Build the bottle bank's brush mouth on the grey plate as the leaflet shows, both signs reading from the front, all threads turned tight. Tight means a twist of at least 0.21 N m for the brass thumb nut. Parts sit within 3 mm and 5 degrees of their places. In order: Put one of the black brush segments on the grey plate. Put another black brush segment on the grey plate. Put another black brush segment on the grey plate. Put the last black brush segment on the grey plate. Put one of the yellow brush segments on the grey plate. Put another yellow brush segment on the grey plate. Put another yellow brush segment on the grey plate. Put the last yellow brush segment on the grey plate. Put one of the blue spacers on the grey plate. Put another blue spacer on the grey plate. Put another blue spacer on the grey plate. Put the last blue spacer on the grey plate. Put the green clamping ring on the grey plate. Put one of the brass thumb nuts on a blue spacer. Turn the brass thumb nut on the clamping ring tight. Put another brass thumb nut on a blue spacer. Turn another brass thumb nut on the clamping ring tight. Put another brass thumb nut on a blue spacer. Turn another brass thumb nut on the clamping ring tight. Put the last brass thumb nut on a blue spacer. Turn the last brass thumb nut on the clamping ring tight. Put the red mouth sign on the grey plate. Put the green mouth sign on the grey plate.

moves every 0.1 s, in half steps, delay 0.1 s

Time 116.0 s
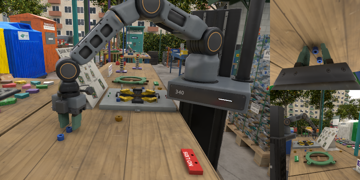C515 R448571390500600501596500472036e508466417

hold
R500502500
R500500500500498500474
hold
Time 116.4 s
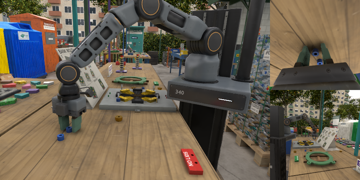C515 R448572390500600500596500473036e508467416

R500502500
hold
hold
hold
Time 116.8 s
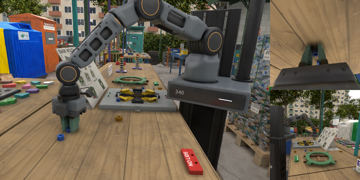C515 R448573390500600500596500473019e508467416

hold
hold
R500482500
R503462503
R507432518
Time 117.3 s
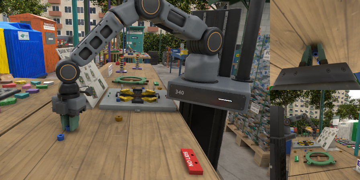C515 R448569390500600500596501473019e509464417

R513414539502496499500
R522420568502490499500
R529444596500486500500
R536472614499478498500
